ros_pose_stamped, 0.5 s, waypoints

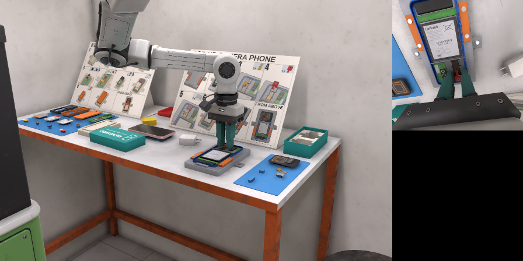R 644 -32 32, 0 0 -100, 3 100 0, 20. Base. Camera -297 -547 432, 79 52 -32, 55 -84 -1
pose: {position: {x: 0.6441, y: -0.0325, z: 0.0324}, orientation: {x: 0.013, y: 1.000, z: 0.000, w: 0.001}}
gripper: {position: 0.0199}
base: {forward: 0.0000, left: 0.0000, turn_left: 0.000}

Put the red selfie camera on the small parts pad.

pose: {position: {x: 0.6443, y: -0.0324, z: 0.0340}, orientation: {x: 0.014, y: 1.000, z: 0.000, w: -0.001}}
gripper: {position: 0.0000}
base: {forward: 0.0003, left: 0.0002, turn_left: 0.000}
